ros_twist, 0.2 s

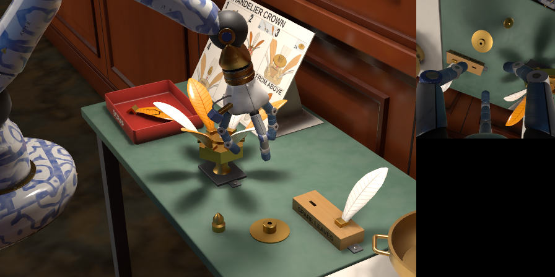R 543 -260 985, 17 -12 -98, 15 98 -10, 74, tips 0 -45 147, 38 22 146, -39 22 147. Base. Camera -54 -1323 1694, 36 79 -49, 90 -44 -4

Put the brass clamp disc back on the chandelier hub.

twist: {linear: {x: -0.004, y: -0.128, z: -0.208}, angular: {x: 0.22, y: 0.46, z: 0.41}}
gripper: {position: 0.074}
thumb: {thumb_x: 0.000, thumb_y: 0.000, thumb_z: 0.000}
index: {index_x: 0.000, index_y: 0.000, index_z: 0.000}
middle: {middle_x: 0.000, middle_y: 0.000, middle_z: 0.000}
cmd_vel: {linear: {x: 0.000, y: 0.000}, angular: {z: 0.00}}
